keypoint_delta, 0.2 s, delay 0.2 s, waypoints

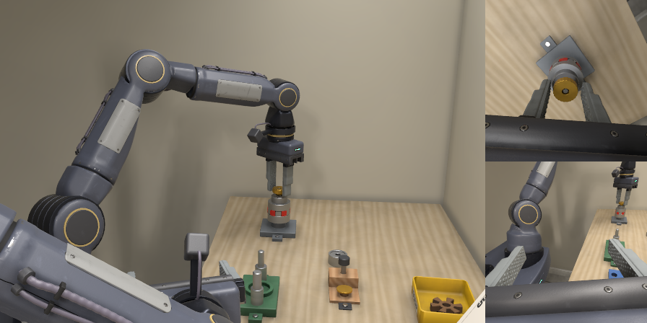R -83 356 670, -22 12 97, 97 -2 23, 110. L 86 450 1283, 0 100 0, -66 0 75, 40. Base. Camera 560, 0 29 96, 100 0 0

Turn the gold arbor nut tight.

R500500500499500499499500499 L500500500480501452521501548 B500500500
